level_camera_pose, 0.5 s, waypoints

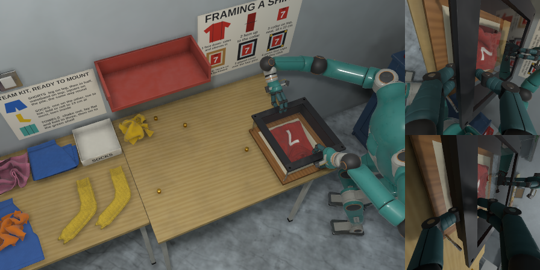R 396 1367 1145, 31 63 -71, 28 -78 -56, 14, tips 0 -17 144, 12 15 145, -12 14 145. L 515 1362 886, -27 73 62, -28 -68 68, 13, tips 0 12 144, 12 -17 146, -12 -17 147. Base. Camera 1491, 1 81 59, 100 -1 0
R599842536531563429528422444014t500500500i500500500m500500500 L629840472473573562472432568013t500500500i500500500m500500500 B500500500

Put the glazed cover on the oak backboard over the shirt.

R599845536530563429528423443000t500512496i500491497m500489496 L629843472473573563472432568000t500488494i500515494m500511497
